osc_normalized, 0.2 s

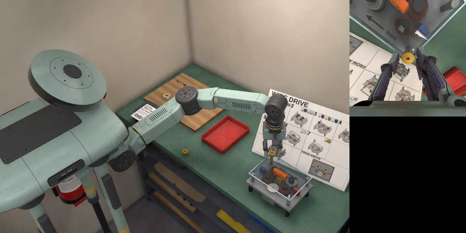R 733 -359 138, 0 0 -100, -69 72 0, 36. Camera -168 -1031 1335, 42 62 -66, 77 -63 -10

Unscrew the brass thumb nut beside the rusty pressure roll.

[-0.001, 0.002, 0.000, -0.001, 0.001, -0.647, 0.40]
